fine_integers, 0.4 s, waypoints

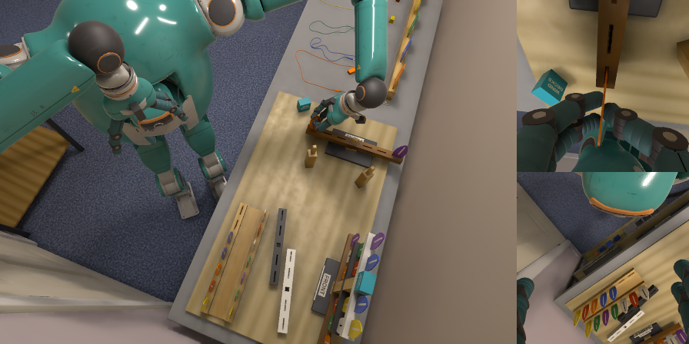R 263 -16 380, 0 0 -100, -19 98 0, 126, tips 0 -75 146, 12 74 147, -12 74 147. L 261 421 112, -36 -27 -89, 71 -70 -7, 0, tips 0 7 145, 12 -6 147, -12 -8 146. Base. Camera 664 57 985, -34 15 -93, 41 91 -1
26294,-1552,38043,3018,-31251,1,12610,0,-7491,14558,1152,7364,14674,-1152,7364,14673,26070,42057,11161,27136,11668,-6797,0,0,680,14519,1152,-626,14701,-1151,-755,14615,0,0,0

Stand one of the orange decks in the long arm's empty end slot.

26389,-1557,38052,2914,-31361,-122,12610,0,-7487,14560,1152,7360,14675,-1151,7360,14675,26067,42061,10695,27134,11675,-6774,0,0,-296,14076,1151,289,14309,-1151,-27,14335,-9,-7,-1
